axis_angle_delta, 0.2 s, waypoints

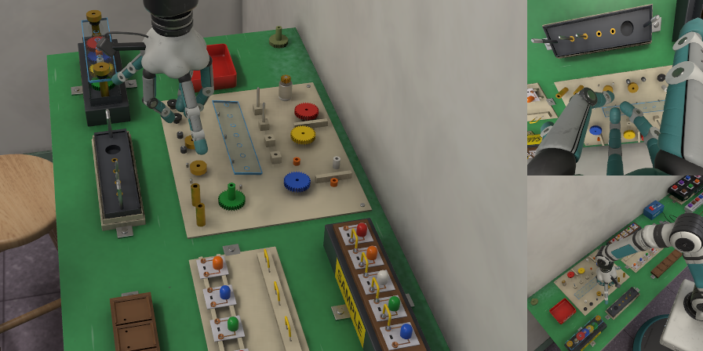R 518 31 113, -1 0 -100, 99 14 -1, 16, tips 0 -16 147, 112 -36 130, 9 13 147, -10 13 147, -108 -35 134. Base. Camera 64 -922 904, 41 63 -66, 85 -53 1

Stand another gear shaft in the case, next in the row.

position: 5.5 0.2 0.0; rotation: 0.01 -1.00 0.06 0.3; gripper: 1.6; thumb: 0.0 0.0 0.0; index: 0.0 0.0 0.0; middle: 0.0 0.0 0.0; ring: 0.0 0.0 0.0; little: -0.3 -0.1 -0.3
base: 0.0 0.0 0.0
